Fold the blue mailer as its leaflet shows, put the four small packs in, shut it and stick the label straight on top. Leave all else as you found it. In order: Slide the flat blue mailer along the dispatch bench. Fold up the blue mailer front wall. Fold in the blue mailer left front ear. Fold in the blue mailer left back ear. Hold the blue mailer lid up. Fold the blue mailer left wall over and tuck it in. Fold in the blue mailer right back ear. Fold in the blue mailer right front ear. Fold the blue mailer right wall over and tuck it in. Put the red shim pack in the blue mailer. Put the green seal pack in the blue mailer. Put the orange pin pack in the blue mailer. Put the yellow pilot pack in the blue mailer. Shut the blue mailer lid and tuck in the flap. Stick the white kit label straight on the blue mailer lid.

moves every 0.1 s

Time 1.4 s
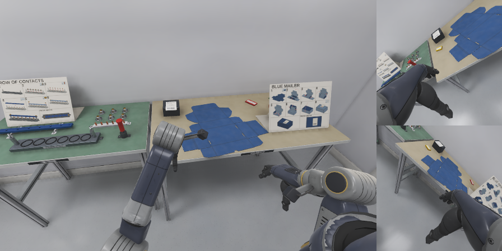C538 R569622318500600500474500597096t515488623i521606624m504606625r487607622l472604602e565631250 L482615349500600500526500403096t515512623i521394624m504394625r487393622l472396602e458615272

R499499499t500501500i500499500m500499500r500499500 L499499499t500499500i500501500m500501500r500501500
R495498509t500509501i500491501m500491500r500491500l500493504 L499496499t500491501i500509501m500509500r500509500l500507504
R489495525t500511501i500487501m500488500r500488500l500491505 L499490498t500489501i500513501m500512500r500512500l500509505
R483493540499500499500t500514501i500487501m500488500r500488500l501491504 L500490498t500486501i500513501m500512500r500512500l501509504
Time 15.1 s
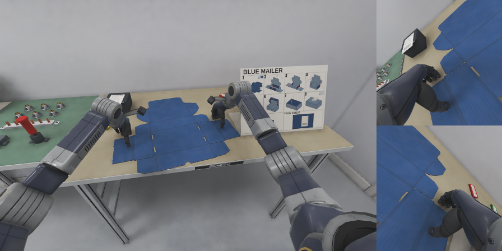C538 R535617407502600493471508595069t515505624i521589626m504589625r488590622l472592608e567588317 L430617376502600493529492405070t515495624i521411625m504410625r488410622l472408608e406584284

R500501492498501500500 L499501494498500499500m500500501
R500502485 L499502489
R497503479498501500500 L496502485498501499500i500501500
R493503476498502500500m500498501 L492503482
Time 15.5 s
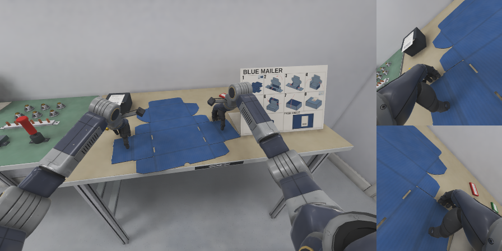C538 R535617403502600492472509596070t515505624i521590625m504591625r488590622l472592608e569591315 L430616373503600492528491404071t515495624i521410625m504409625r488410622l472408608e404585283

R490503474499502500500 L488503481499502500500
R489502474499502500500 L486503481499502500500m499502500
R489502474 L485503482499502500500m499502500
R488502475499502499500m501498500 L485502482499502500500m499502500
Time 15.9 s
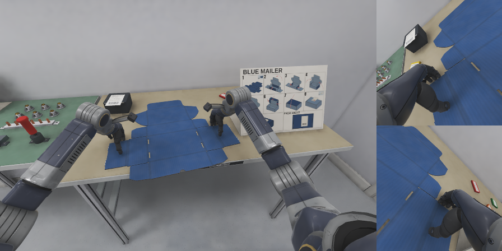C538 R531616393502600492475508597070t515504624i521590625m504590626r488590622l472592608e571598310 L426617366502600492525491404070t515496624i521410625m504410625r488410622l472408608e399589277

R489502475 L486502482
R489502474498502500500 L487502482499502499500
R489502475m500498500e501507494 L487502481e489504485
R488502475498502500500 L486502481498502500500
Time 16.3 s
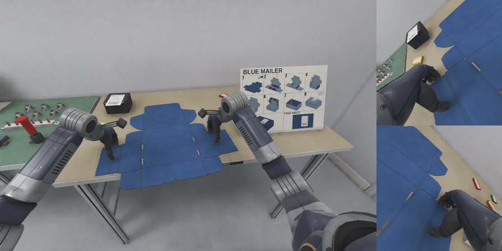C538 R526617382502600492478508597070t515504624i521589625m504589625r488590622l472592608e571603306 L419617358503600492522492403070t515496624i521410625m504411625r488410622l472408608e394592270

R488502475499502500500 L486502482498502500500
R489502475499502500500 L486502482499502500500
R489501475 L486502482499502500500
R489501475498502500500 L487502482499502500500m500501501
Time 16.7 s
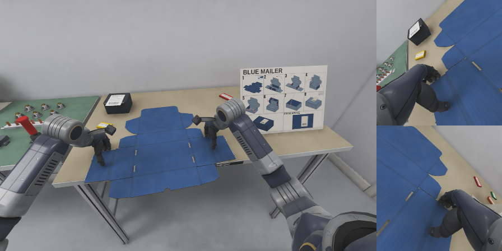C538 R521617373501600492481508598069t515504624i521589625m504589625r488590622l472592608e571607303 L414617352502600492519491402070t515496624i521410625m504411625r488410622l472408608e390595263

R489501475i501500500m500500501 L487502482499502500500
R488502475499502500500 L487502482499502500500
R488502475499502500500 L487502481498502500500
R489502476 L487502482
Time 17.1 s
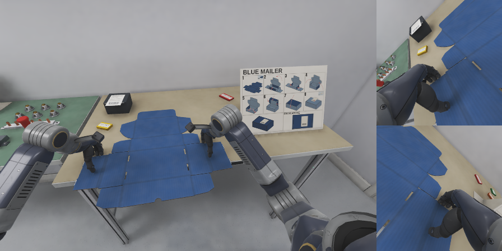C538 R516617361501600492485508599070t515504624i521589625m504590626r488590622l472592608e569610301 L408617344501600492516491402070t515496624i521410625m504411626r488410622l472408608e387598256

R493502484m500499500e499502499 L492502489499501499500
Re501499501
hold
hold
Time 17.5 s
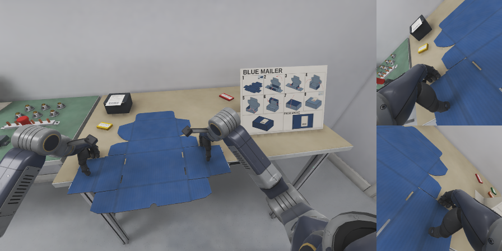C538 R515617358501600492485508599070t515504624i521589625m504590625r488590622l472592608e569611300 L406617342502600492515491401070t515496624i521411625m504411626r488410622l472408608e387599254

R498481505500500502500t500505500i500495500r500492500l500494501 L505482497500501500500t500492500i500508500m500508500r500508500l500510501e495489505
R496463515501499506500r500490500 L515465494504504500500t500488500i500512500m500512500r500512500l500513501e494486506
R494465529505496516500i500495500r500495500l500494500 L534472485512509499500i500512500m500512499r500512500l500512500e501506493
R492477540509494527500t500504500i500495500m500501500r500496500l500496500 L553492475518514498500t500489500i500512500m500513500r500512500l500510499e510530476
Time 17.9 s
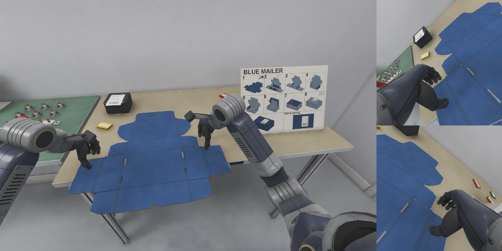C538 R512606365489599495481503598063t515509624i521585625m504589626r488582622l472585609e569606305 L414607339502600500508500400049t515486625i521421625m504422625r488421622l472421609e386597253

R492487544510494532500t500504500i500495500l500497500 L561504471521517497500t500490500i500512500m500512500r500512500l500511500e518542465
R493492544510496533500t500504500 L561508471522518497500t500491500i500512500m500512500r500512500l500512500
R494495542508498534500m500498500 L559510472521517497500t500490500i500512500r500512500l500510500
R495497539504501535500t501512499i499494500m500494500 L557510473521517497500t500489500i500506500m500506500r500505500l500505500
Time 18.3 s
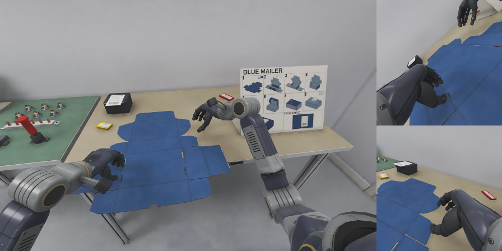C538 R506601385444583504478481596057t515513624i521580625m504589626r488580622l472582609e566612301 L441610328510595531483532407025t515475625i521435626m504435625r488435622l472434609e397618236

R499497531497507532500t500501500i500499500m500493500 L551508476519515498500t500499500i500501500m500501500r500504500l500503500e549535452
R501497522489512529500 L542504481515511498500t500492497i500505498m500505499e540522461
R501497516482514524500m500495500 L524502489508506498500t500497500i500502500m500502500e523510478
R500499512477515520500 L507501496502503499500t500491498i500505499m500502499e506502493
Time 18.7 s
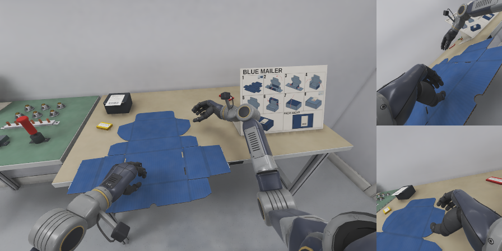C538 R505598396415552505500491600050t515515624i521579625m504582626r488580622l472582609e561614300 L458611321518585549470552420011t515467623i521441625m504440625r488439622l472437609e415629219

R501499509475515517500 Lt501486496i500507498m500503499e499499500
R500499506474515516500 L499501499t500501500i500499500m500500501
R501498505473515515500 Lt500505502m500499501
R501498504472514514500
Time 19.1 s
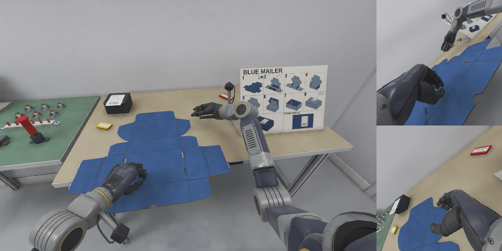C538 R505597399406534508518527595050t515514624i521579625m504580626r488580622l472582609e559612302 L458612321519585548469552421003t516460622i521443624m504441625r488439622l472437609e415629219

R501498503472514514500
R501498503472514514500
R500499503472514514500e498489511
R501498504472514514500
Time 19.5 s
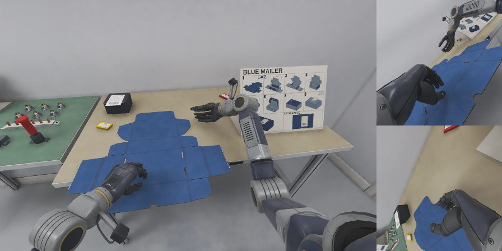C538 R505596402403517519525572564050t515514624i521579625m504580626r488580622l472582609e557608307 L458612321519585548469552421012t515467624i521440625m504439626r488439622l472437609e415628219

R501498503472514514500
R500497503473514513500
R500497504475513513500
R499497504479512512500
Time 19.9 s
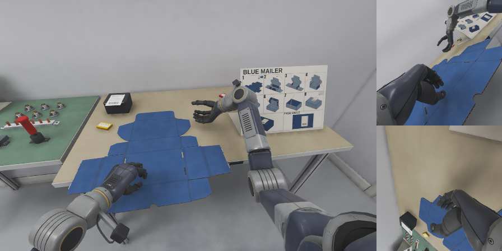C538 R506595405406508534517596524050t515514624i521579625m504580626r488580622l472582609e555603311 L458612321519585548469552421012t515467624i521440625m504439626r488439622l472437609e415628219

R499498502487507507500
hold
hold
hold
hold
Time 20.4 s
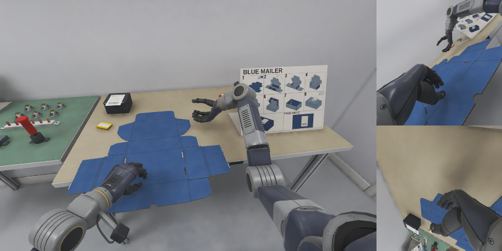C538 R506594405408506539512599512050t515514624i521579625m504580626r488580622l472582609e554601313 L458612321519585548469552421012t515467624i521440625m504439626r488439622l472437609e415628219

hold
R501499499
hold
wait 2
B496500500
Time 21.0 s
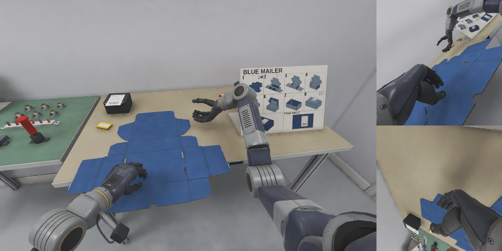C538 R506594405408506539512599512050t515514624i521579625m504580626r488580622l472582609e554601313 L458612321519585548469552421012t515467624i521440625m504439626r488439622l472437609e415628219

B485501499
B473501499
B471501499
L501498495 B481501500
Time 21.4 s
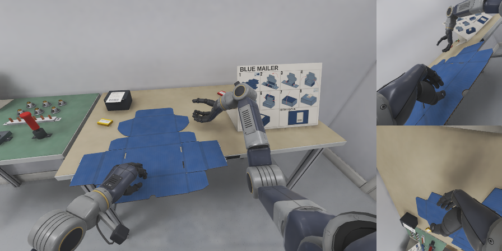C538 R506594405408506539512598513050t515514624i521579625m504580626r488580622l472582609e554601313 L459611320519585548469552421012t515467624i521440625m504439626r488439622l472437609e415629219

hold
hold
hold
hold
